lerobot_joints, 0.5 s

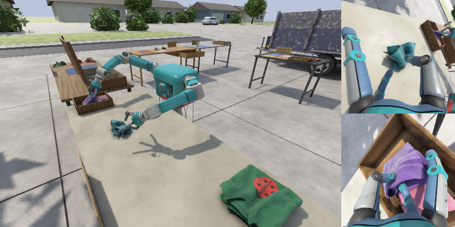R joints 115 53 -117 72 -78 44 43, 699 -284 107, 56 0 -83, -83 2 -56, 1, tips 0 -14 122, 76 0 122, 0 1 123, -76 0 122. L joints 90 77 -93 68 -17 53 -77, 630 365 122, 43 -71 -56, 30 -47 83, 40, tips 0 27 123, 95 0 110, 0 -27 123, -96 0 108. Torso joints 299. Base. Camera 892 1174 640, -50 -72 -49, -82 58 -1
{"right_j1.pos": 114.8, "right_j2.pos": 53.0, "right_j3.pos": -116.9, "right_j4.pos": 72.1, "right_j5.pos": -78.1, "right_j6.pos": 44.0, "right_j7.pos": 42.9, "right_grip.pos": 1, "right_thumb_x.pos": 0.0, "right_thumb_y.pos": -13.5, "right_thumb_z.pos": 121.6, "right_index_x.pos": 75.6, "right_index_y.pos": 0.0, "right_index_z.pos": 121.7, "right_middle_x.pos": 0.0, "right_middle_y.pos": 1.1, "right_middle_z.pos": 122.9, "right_ring_x.pos": -75.6, "right_ring_y.pos": 0.0, "right_ring_z.pos": 122.2, "left_j1.pos": 89.8, "left_j2.pos": 77.1, "left_j3.pos": -92.9, "left_j4.pos": 67.5, "left_j5.pos": -16.9, "left_j6.pos": 52.8, "left_j7.pos": -76.6, "left_grip.pos": 32, "left_thumb_x.pos": 0.0, "left_thumb_y.pos": 26.7, "left_thumb_z.pos": 123.2, "left_index_x.pos": 95.0, "left_index_y.pos": 0.0, "left_index_z.pos": 109.7, "left_middle_x.pos": 0.0, "left_middle_y.pos": -26.5, "left_middle_z.pos": 123.3, "left_ring_x.pos": -96.3, "left_ring_y.pos": 0.0, "left_ring_z.pos": 108.2, "t1.pos": 298.7, "forward.pos": 0.0, "left.pos": 0.0, "turn_left.pos": 0.0}

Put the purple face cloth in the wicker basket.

{"right_j1.pos": 114.7, "right_j2.pos": 53.0, "right_j3.pos": -116.7, "right_j4.pos": 72.1, "right_j5.pos": -77.8, "right_j6.pos": 44.5, "right_j7.pos": 42.6, "right_grip.pos": 0, "right_thumb_x.pos": 0.0, "right_thumb_y.pos": 0.4, "right_thumb_z.pos": 113.1, "right_index_x.pos": 76.5, "right_index_y.pos": 0.0, "right_index_z.pos": 121.6, "right_middle_x.pos": 0.0, "right_middle_y.pos": -22.0, "right_middle_z.pos": 104.6, "right_ring_x.pos": -75.5, "right_ring_y.pos": 0.0, "right_ring_z.pos": 122.3, "left_j1.pos": 89.8, "left_j2.pos": 77.1, "left_j3.pos": -92.9, "left_j4.pos": 67.5, "left_j5.pos": -16.9, "left_j6.pos": 52.8, "left_j7.pos": -76.6, "left_grip.pos": 32, "left_thumb_x.pos": 0.0, "left_thumb_y.pos": 27.0, "left_thumb_z.pos": 123.2, "left_index_x.pos": 96.7, "left_index_y.pos": 0.0, "left_index_z.pos": 108.1, "left_middle_x.pos": 0.0, "left_middle_y.pos": -26.6, "left_middle_z.pos": 123.3, "left_ring_x.pos": -96.8, "left_ring_y.pos": 0.0, "left_ring_z.pos": 108.1, "t1.pos": 298.7, "forward.pos": -0.2, "left.pos": 0.0, "turn_left.pos": 0.0}
